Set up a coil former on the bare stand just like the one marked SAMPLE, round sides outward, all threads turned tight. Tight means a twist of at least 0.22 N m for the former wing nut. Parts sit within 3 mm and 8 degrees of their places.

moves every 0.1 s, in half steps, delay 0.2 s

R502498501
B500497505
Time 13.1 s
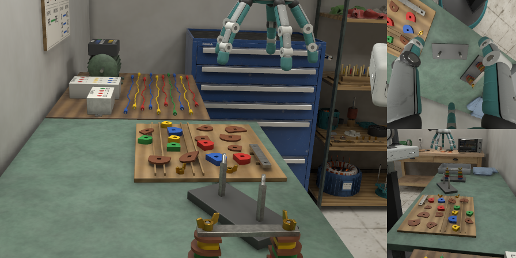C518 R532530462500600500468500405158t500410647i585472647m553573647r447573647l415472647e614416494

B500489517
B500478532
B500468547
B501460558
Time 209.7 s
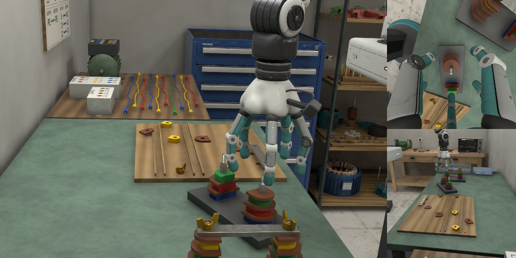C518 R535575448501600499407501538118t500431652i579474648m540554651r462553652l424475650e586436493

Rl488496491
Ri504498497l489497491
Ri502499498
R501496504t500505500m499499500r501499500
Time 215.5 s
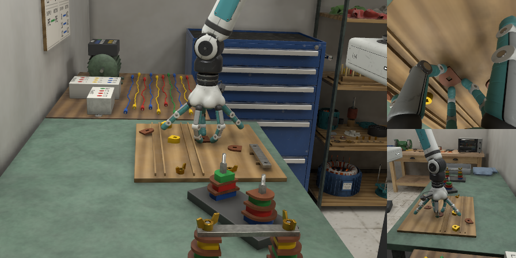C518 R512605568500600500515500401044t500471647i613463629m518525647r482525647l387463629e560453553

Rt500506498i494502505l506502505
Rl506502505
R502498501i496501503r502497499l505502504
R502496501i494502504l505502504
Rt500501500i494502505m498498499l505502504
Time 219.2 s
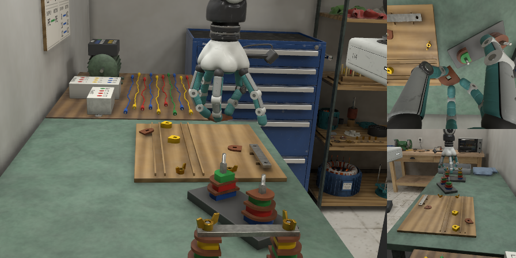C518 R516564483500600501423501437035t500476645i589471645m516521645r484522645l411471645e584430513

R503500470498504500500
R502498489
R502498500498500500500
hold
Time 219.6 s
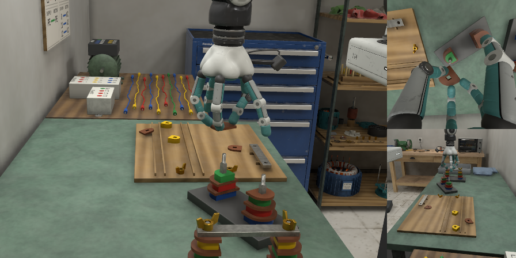C518 R517564472500600501418501442035t500476645i589471645m516521645r484522645l411471645e583432507

hold
R500498502
hold
hold
R501498504
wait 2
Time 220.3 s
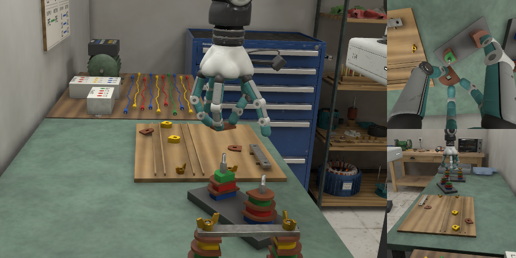C518 R517564472500600500418500442035t500476645i589471645m516521645r484522645l411471645e583432507

hold
R509516502
R515536503
R515544501
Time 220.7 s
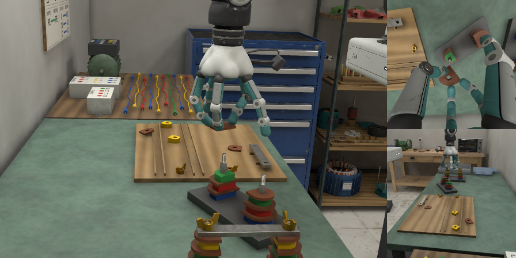C518 R517565472500600500418500442035t500476645i589471645m516521645r484522645l411471645e583432507

R508540500
R505534503
R503528503
R502524501
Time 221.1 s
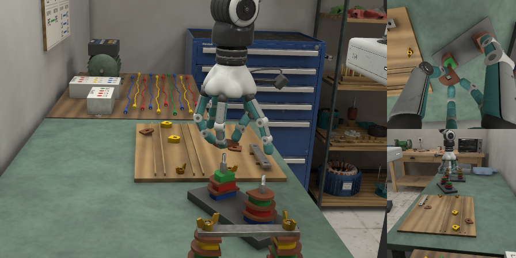C518 R519574472500600500418500442035t500476645i589471645m516521645r484522645l411471645e579435505

R502522501
R502522501
R502520501
R500520502
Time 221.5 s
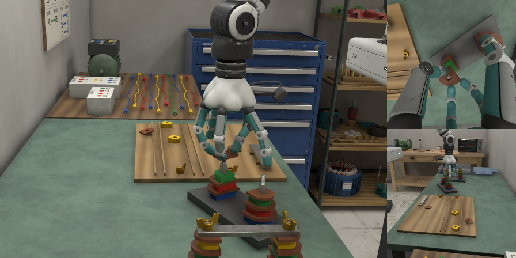C518 R519580472500600500418500442035t500476645i589471645m516521645r484522645l411471645e576438503

R501522504
R500520502
R502518501
R502514501
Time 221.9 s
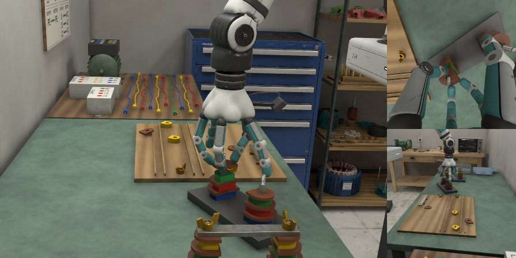C518 R519585472500600500418500442035t500476645i589471645m516521645r484522645l411471645e574441502

R500508502
R500504502t500501499i506498497m499499499r501499499l494498497
Rt500493501i516495491m503504501r497504501l485495492
Rt500488501i519494488m505508501r495507501l481494488
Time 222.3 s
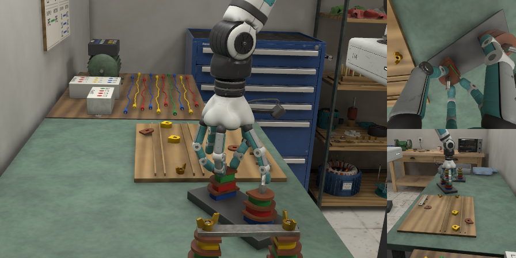C518 R519588472500600500418500442035t500476645i589471645m516521645r484522645l411471645e572443501

Ri515495489l484495489
Ri511497491l489497491
Rl494498495
hold
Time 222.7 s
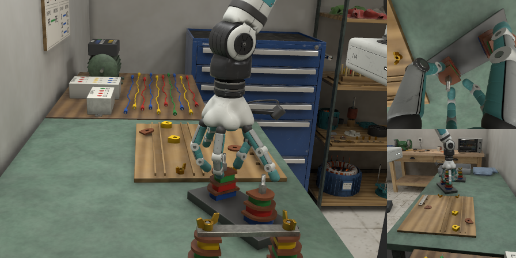C518 R519589472500600500418500442053t500465646i608465633m520528646r480528646l391465633e572443501

hold
hold
R502470501
R502444501
R502434501
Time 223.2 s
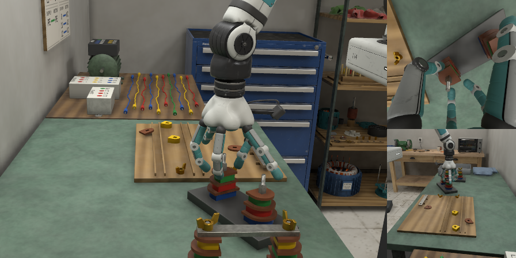C518 R519589472500600500418500442055t500464646i613464629m521529646r479529646l387463629e572443501

R503440503
R500462502
hold
hold
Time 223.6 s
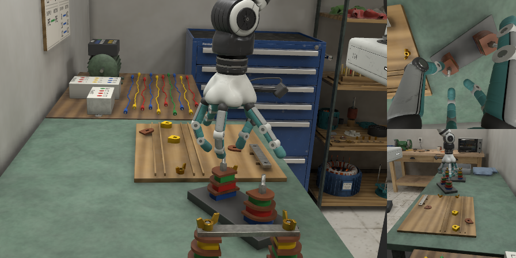C518 R519576472500600500418500442055t500464646i613464629m521529646r479529646l387463629e578436504

hold
R503498503
hold
R503498503
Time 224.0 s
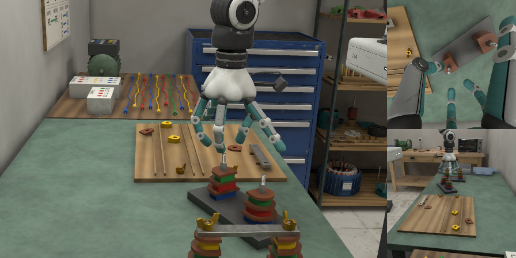C518 R519575472500600500418500442055t500464646i613464629m521529646r479529646l387463629e579436504

R505498503
hold
hold
hold
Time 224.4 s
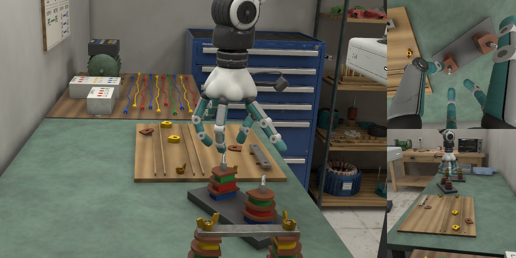C518 R519575472500600500418500442055t500464646i613464629m521529646r479529646l387463629e579436504

Rt500497501i499500501m502503501r498503501l501500501
Rt500484504i492502506m510513504r491513504l508502506
Rt500467505i483505513m521528505r480528505l517506513
Rt500459501i477508515m526535500r473537500l523508514
Rt500465497i480507512m522531496r477531496l520506511
Rt500478495l512504506
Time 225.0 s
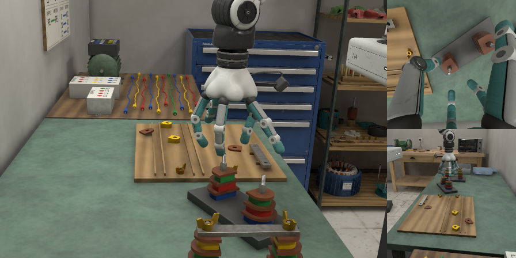C518 R519575472500600500418500442088t500447651i606466635m531542651r470542651l395466636e579436504

Rt500488497
Rt500494498
Rt500498499i499500500
Rt500501500
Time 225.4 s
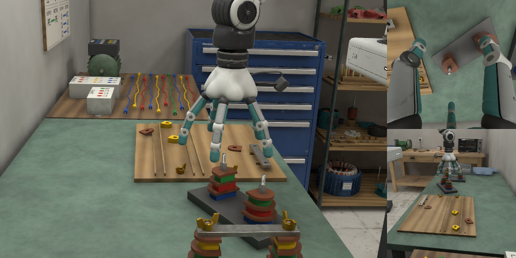C518 R519575472500600500418500442158t500411647i587472647m552572647r448572647l414472646e579436504

R499490506t500505500i497501500m498498500r502498500l504501500
R497476515500502500500t500508500i494502500m496495500r504495500l507502500
R491464539500506500500t500510500i491503500m495492500r506493500l509503500
R482460572500508500500t500510500i490503500m494492500r506492500l509503500
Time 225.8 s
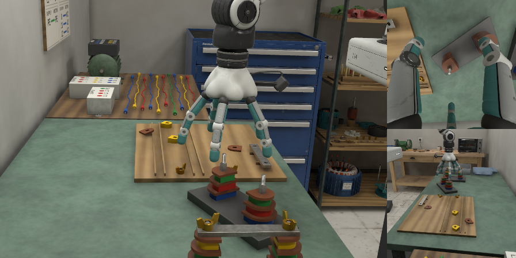C518 R519574473500600500418500442158t500411647i585473647m552572647r448572647l415473647e579435505

R474464600500512500500t500509500i490503500m494492500r506492500l510503500
R469472614500516500500t500506500i490503500m494492500r506491500l510503500
R466482621500518500500t500505500i490503500m494492500r506491500l510503500
R465490623500518500500t500505500i490503500m494492500r506491500l510503500
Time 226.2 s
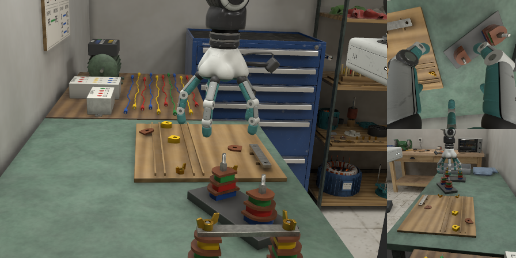C518 R515567487500600500415500447136t500424647i573476647m545562647r455562647l427476647e582431513

R464494621502520501500t500507500i490503500m494492500r506492500l511504500
R466498621502522501500t500508500i490504500m494492500r506491500l511504500
R467506623502522500500t500508500i489504500m494491500r506491500l511504500
R467514623502522500500t500508500i489504500m494491500r507491500l511503500
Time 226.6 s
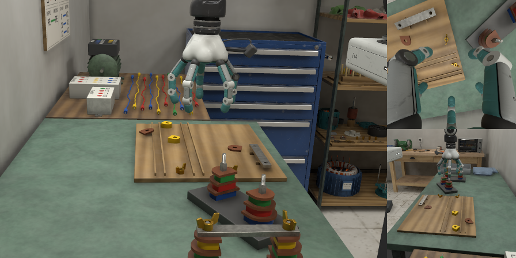C518 R507564513500600499408500460115t500431647i560480647m537552647r463551647l440480647e580431524

R466526619500520500500t500508500i489503500m494491500r507491500l511503500
R467540614500520502500t500508500i489503500m493491500r507491500l511503500
R471558605502520501500t500509500i489503500m493491500r507491500l511504500
R476574592502516501500t500510499i489504499m493490499r507490499l511504499
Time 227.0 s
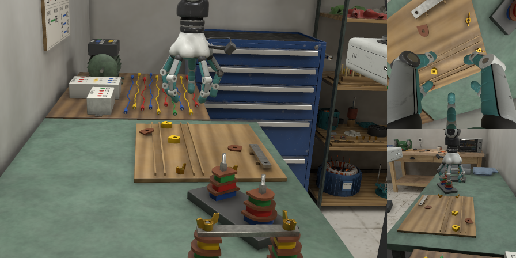C518 R499567539501600499403500476091t500441647i548485647m530542647r470541647l453485647e573435535

R481580570502514500500t500511499i494502499m496494499r504495499l505502499
R488578546500510502500t500511500i495502500m496495500r503495500l505502500
R495564524500506502500t500511500i497501500m498496500r502497500l503501500
R500540508t500502500i495502499m497496499r503496499l504501499
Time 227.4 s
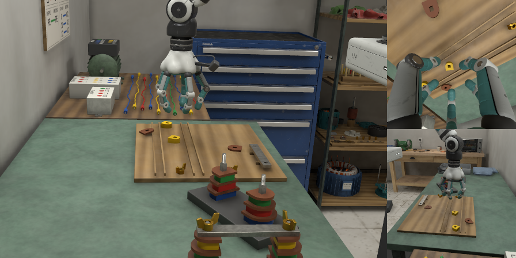C518 R493583560501600499401501489066t500454646i536488646m523531647r478530647l465489646e563447545

R502518500502502501500t500511496i482506493m489484493r511485493l518506493
Rt500502500i500500501m499500500r500500501l500500501
R502500500t500502500i499500500m499499500r501499500l501500500
Rt500499502i509497503m505507503r495507503l491497503
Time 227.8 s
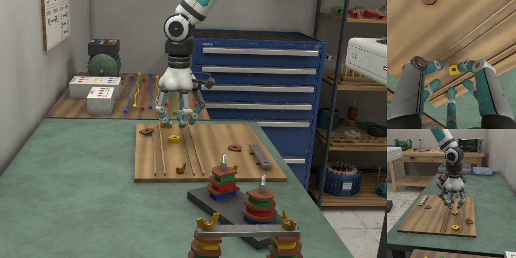C518 R492593563500600500400500492048t500463646i528491645m518524645r482524645l472491645e558453548

Rl495498501
Ri504499501
hold
hold
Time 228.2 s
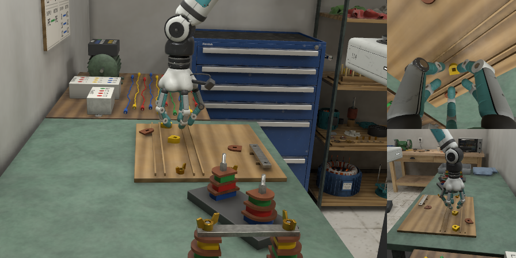C518 R492593563500600500400500492050t500466646i531490646m519526646r481526646l469490646e558454548

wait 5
R502498500
R500498498
R499498496
hold
hold
hold
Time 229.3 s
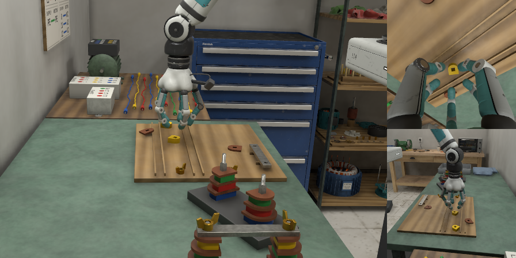C518 R492593562500600500400500492051t500466646i532490646m520527647r480527647l468489646e558454547

R504514501
R504528501
R502534501
R500532500
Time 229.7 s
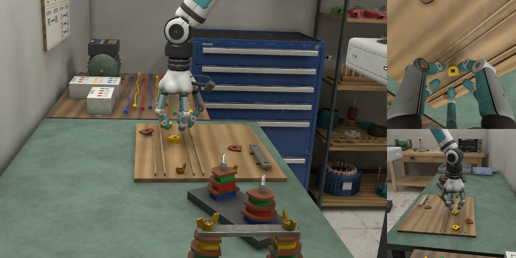C518 R493595562500600500400500492052t500466646i532490646m520527647r480527647l468489646e557454547

R502530500
R502522500
R502516501
R502508501
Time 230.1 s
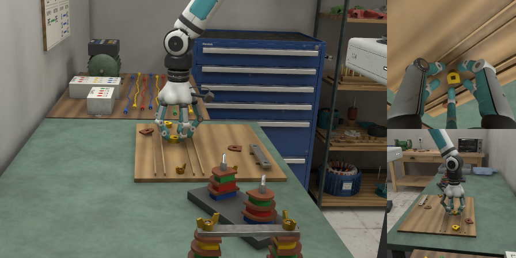C518 R492602562500600500400500492052t500466646i532490646m520527647r480527647l468489646e554459548

R502502500
R502500500
Rt500501500i499500500m499499500r501499500l501500500
Rt500505500i496501500m497496500r503496500l504501500
hold
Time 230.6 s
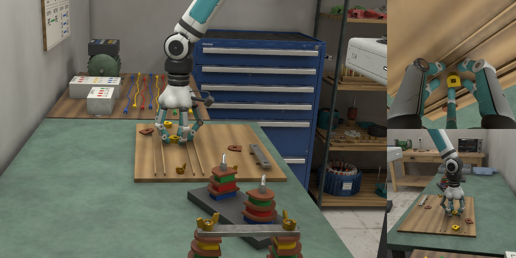C518 R492604562500600500400500492051t500466646i532490646m520527647r480527647l468489646e553461548

Rt500499500i496501500m497496500r503496500l504502500
Ri495501500m497496500r503496500l504502500
Ri496501500m497496500r503496500l504502500
Ri495502500m497496500r503496500l504501500
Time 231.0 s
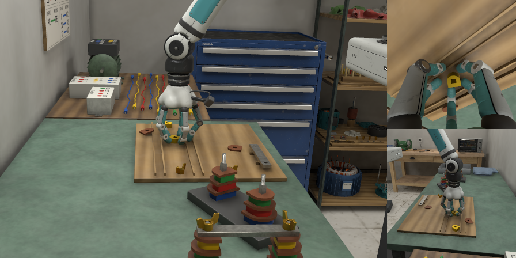C518 R493604562500600500400500492044t500467647i528491646m517523647r483523647l472491646e553461548

Ri495502500m497496500r503496500l504501500
Ri495502500m497496500r503496500l504501500
Ri495502500m497496500r503496500l504501500
Ri495502500m497495500r503495500l504501500
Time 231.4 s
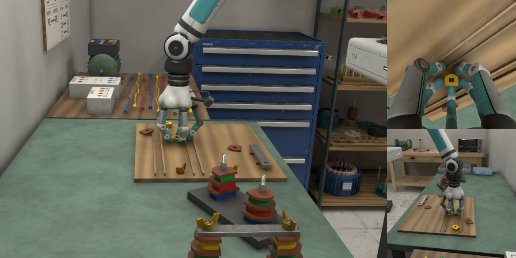C518 R492604562500600500400500492037t500466647i523493647m513519647r487519647l476492646e553461548

Rt500501500i499500499m499498499r501498499l501500500
Rt500504499i494502497m496495497r504495497l505502498
Rt500508497i489504493m493491493r507491493l510504494
Rt500511495i485506491m491488491r510488491l515506491
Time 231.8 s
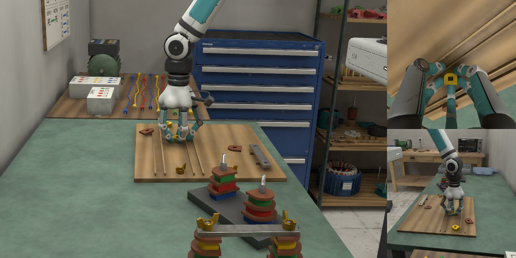C518 R492604562500600500400500492033t500467647i520493647m512516647r488516647l478492647e553461548

Rt500509496m491489492
Rt500507498i486507492l515507492
Ri486506492l514506492
Rl514506493
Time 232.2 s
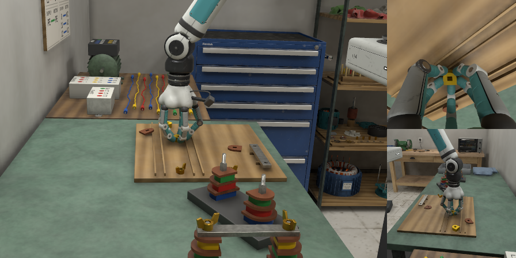C518 R493604562500600500400500492024t500475643i519492646m511513645r489514645l479492646e553461548

Rt500503499
R500500500
R500496500
R500488500
R502480500
R502474500r508490493
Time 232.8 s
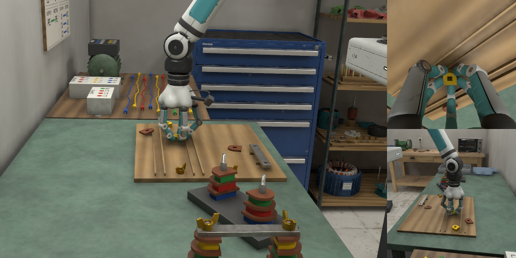C518 R493604562501600500400501492024t500474644i519492646m511513645r489514645l479492646e554461548

R502472501
R502470501
R502468501
R502472500i487507493
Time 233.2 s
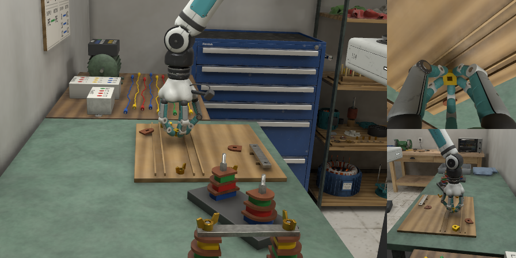C518 R492599562500600500400500492024t500475644i519492646m511513645r489514645l479492646e555457548

R500482500
hold
Rt500504498
hold
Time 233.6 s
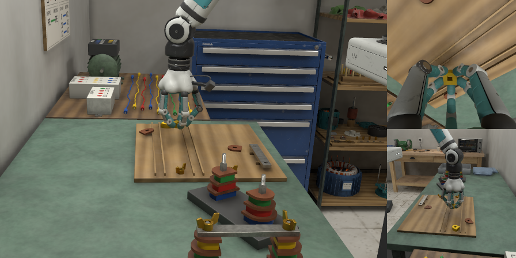C518 R492594562500600500400500492024t500475644i519492646m511513645r489514645l479492646e558454547

R502496500
R504482499498502500500
R505462495
R510434479500504500500
